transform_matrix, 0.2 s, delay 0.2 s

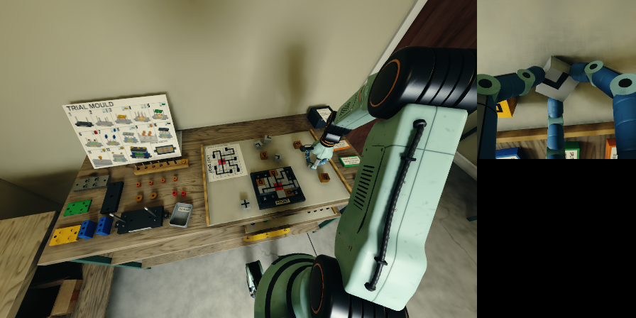R 422 -238 38, 0 0 -100, 80 -60 0, 32, tips 0 -22 146, 22 11 147, -22 12 147. Base. Camera 44 197 682, 58 -11 -80, -18 -98 0
matrix: 0.603 0.797 0.000 0.422 0.797 -0.603 0.002 -0.238 0.002 -0.001 -1.000 0.038; gripper: 0.032; thumb: 0.000 -0.022 0.146; index: 0.022 0.011 0.147; middle: -0.022 0.012 0.147
base: 0.000 0.000 0.000

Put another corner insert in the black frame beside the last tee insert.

matrix: 0.603 0.798 0.000 0.422 0.798 -0.603 0.002 -0.238 0.002 -0.001 -1.000 0.043; gripper: 0.017; thumb: 0.000 -0.016 0.143; index: 0.007 0.008 0.141; middle: -0.008 0.008 0.141
